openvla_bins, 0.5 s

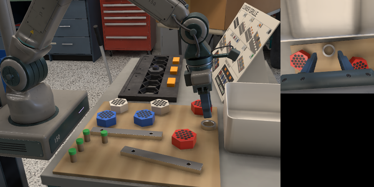R 185 40 823, 22 91 36, -21 40 -89, 54. Camera 1276, -5 -91 -41

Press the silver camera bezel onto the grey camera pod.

129 136 128 128 128 127 126
